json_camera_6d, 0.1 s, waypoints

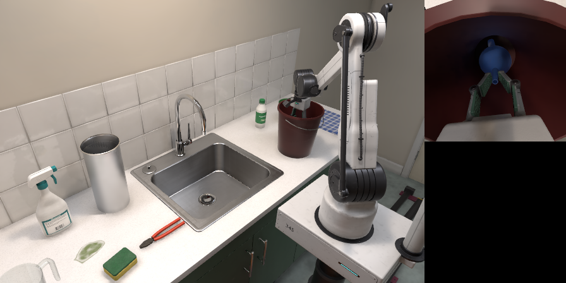R 423 -85 1562, 5 81 58, -67 -40 62, 17. Camera 922, 0 -84 -54
{"arm": {"position": [0.423, -0.085, 1.562], "rotation": [-0.739, 0.421, -0.526, -0.672, -0.399, 0.624], "gripper": 0.017}}

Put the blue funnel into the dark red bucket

{"arm": {"position": [0.423, -0.059, 1.579], "rotation": [-0.739, 0.420, -0.527, -0.672, -0.398, 0.625], "gripper": 0.000}}
